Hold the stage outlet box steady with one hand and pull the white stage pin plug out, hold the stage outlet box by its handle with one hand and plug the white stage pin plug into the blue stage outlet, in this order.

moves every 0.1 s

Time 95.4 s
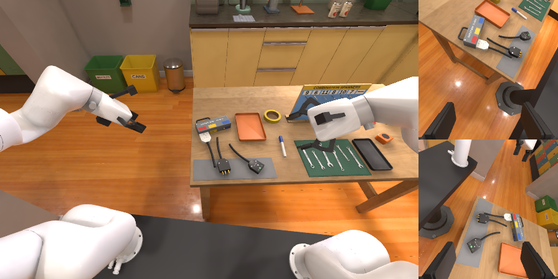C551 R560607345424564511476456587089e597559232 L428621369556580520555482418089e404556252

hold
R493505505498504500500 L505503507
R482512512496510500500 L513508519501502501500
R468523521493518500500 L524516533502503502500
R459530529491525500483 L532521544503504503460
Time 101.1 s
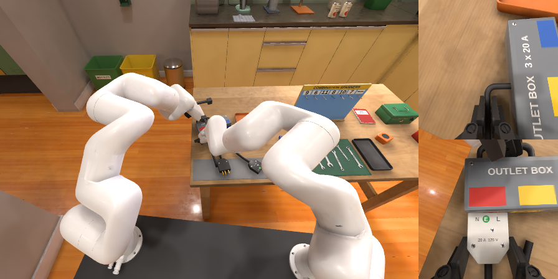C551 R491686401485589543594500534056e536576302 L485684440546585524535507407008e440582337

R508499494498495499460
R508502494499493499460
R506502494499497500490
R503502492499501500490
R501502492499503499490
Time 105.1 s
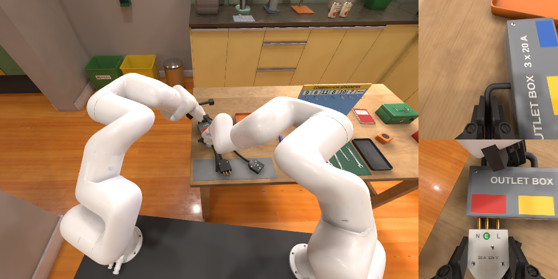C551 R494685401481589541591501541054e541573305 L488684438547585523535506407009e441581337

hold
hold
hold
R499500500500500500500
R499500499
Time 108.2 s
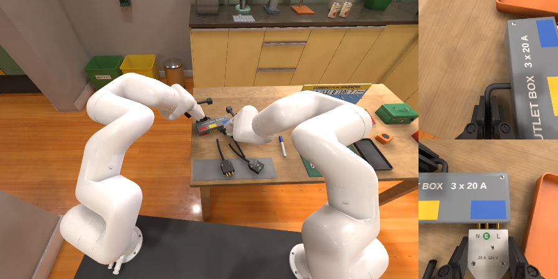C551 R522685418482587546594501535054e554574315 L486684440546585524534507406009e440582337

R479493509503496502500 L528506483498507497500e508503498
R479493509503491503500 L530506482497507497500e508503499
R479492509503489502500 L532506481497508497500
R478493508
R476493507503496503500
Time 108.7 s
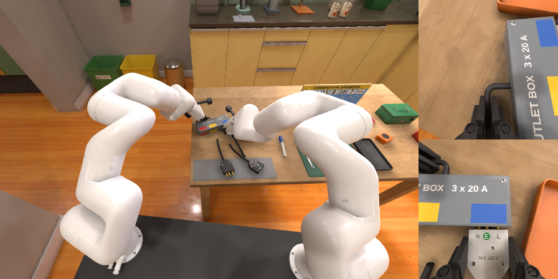C551 R522685420480587545592500540054e556575316 L486684441546585525535508407009e441582337

R475493506503500503500
R474493506503501503500
R476493506502498503500
R478493506502494503500 L530506481
R486494504502495502500 L521505485497507498500
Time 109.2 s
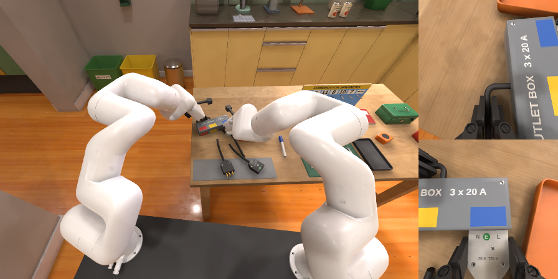C551 R521685420482587546593501537054e554576316 L486684441546585524535508407009e441582337

R493496501501499501500 L511503490498504499500
R497499498500500500500 L502501497499501500500
R499501496499501500500 L496499503499498500500
L497499502
R500500497 L498499501500500500500
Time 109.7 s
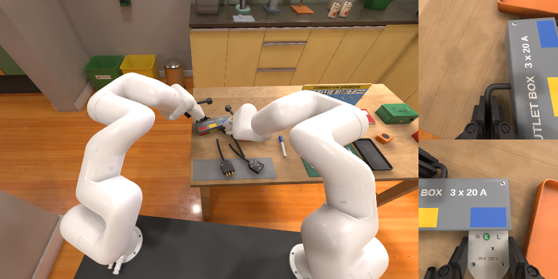C551 R521685420482587545593500537054e554575316 L485684440546585524535507407008e441582337

R500500498500500500500 L499499500
hold
hold
hold
R501500498500500500515 L500500500500500500510
hold
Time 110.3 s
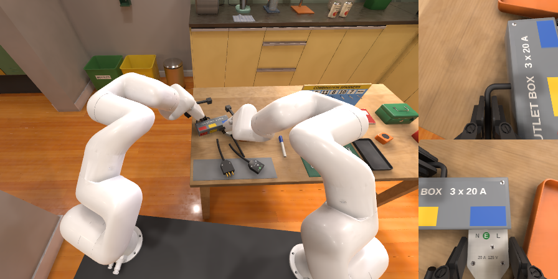C551 R521685420482587545593500537059e554575316 L485684441546585524535507407010e441582337

hold
hold
R501493497 L500492498
R502479493 L499477497
R504461487 L496459495
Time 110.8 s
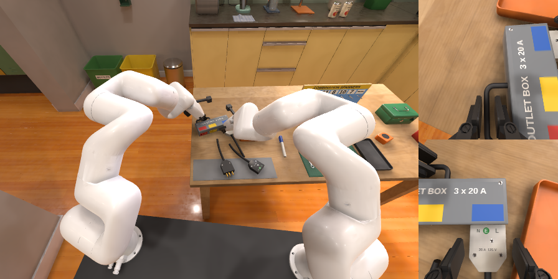C551 R521680418482587546593500537069e555573314 L485678440546585524535507407019e440580336

R506451481 L492449491
R511450475499500500520 L484449484499500501540
R513450470 L477450480500500500540
R513457468 L473457479500500500540
R512468469 L472470479499500500540
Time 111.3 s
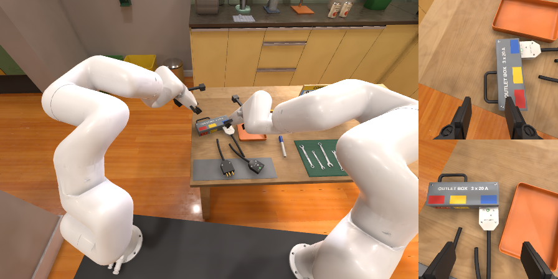C551 R526659407481587546593501537089e562558296 L477657433546585525536508407050e434565323

R509480477 L480481484499500500539
R505491487 L488491491
hold
L500501500
hold
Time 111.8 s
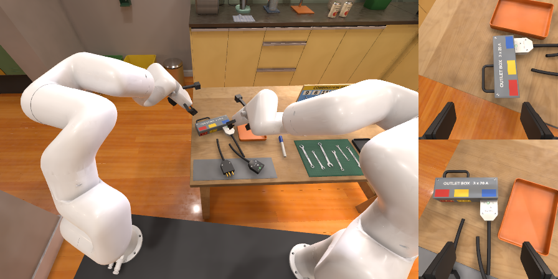C551 R528654401481587545593501537089e565554289 L472652429546585524536507407089e431561318

hold
hold
hold
hold
hold
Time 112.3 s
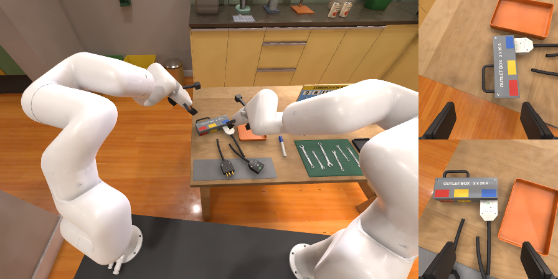C551 R528654401481587545593501537089e565554289 L472652429546585524536507407089e431561318

hold
hold
hold
hold
hold
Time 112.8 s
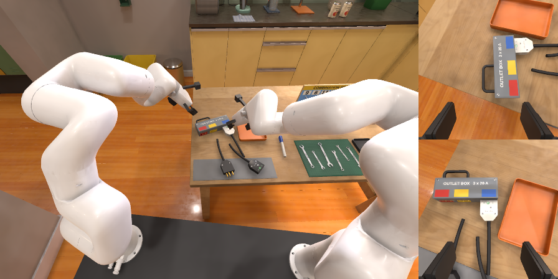C551 R528654401481587545593501537089e565554289 L472652429546585524536507407089e431561318

done
